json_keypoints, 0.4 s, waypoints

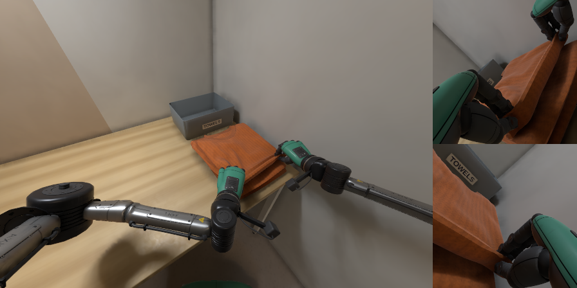R 550 -255 75, 56 2 -83, 78 35 53, 2, tips 14 37 124, 22 54 127, 3 53 129, -13 49 122, -27 49 109. L 431 -65 77, 54 -7 -84, -81 24 -54, 1, tips 18 -36 124, 22 -54 127, 5 -51 127, -12 -47 122, -27 -49 110. Base. Head 0 34. Camera 144 0 502, 75 0 -67, 0 -100 0
{"right": {"points": [482.8, -257.2, 175.1, 541.0, -259.0, 69.6, 558.0, -251.3, 81.1], "thumb": [13.8, 36.6, 124.3], "index": [21.6, 53.7, 126.7], "middle": [3.3, 53.2, 128.6], "ring": [-13.2, 48.8, 122.3], "little": [-27.4, 48.8, 109.0]}, "left": {"points": [365.4, -57.4, 177.2, 421.9, -62.8, 71.0, 439.1, -67.9, 82.5], "thumb": [18.1, -36.3, 124.3], "index": [21.9, -53.8, 126.7], "middle": [4.7, -51.5, 127.1], "ring": [-12.2, -46.7, 122.0], "little": [-27.1, -48.7, 109.7]}, "base": [0.0, 0.0, 0.000], "head": [0.000, 0.602]}

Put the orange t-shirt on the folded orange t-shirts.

{"right": {"points": [476.4, -260.9, 165.9, 533.7, -263.6, 60.0, 549.4, -256.6, 70.2], "thumb": [21.6, 80.2, 99.1], "index": [18.6, 26.3, 112.5], "middle": [5.1, 34.7, 117.9], "ring": [-12.6, 46.6, 121.3], "little": [-28.0, 49.0, 108.9]}, "left": {"points": [358.3, -61.9, 167.3, 415.0, -67.5, 61.2, 431.4, -72.5, 72.2], "thumb": [21.1, -79.4, 99.4], "index": [17.4, -22.8, 110.7], "middle": [5.6, -35.9, 118.4], "ring": [-12.1, -46.5, 121.9], "little": [-27.1, -48.6, 109.7]}, "base": [0.1, -0.3, -0.001], "head": [0.003, 0.601]}
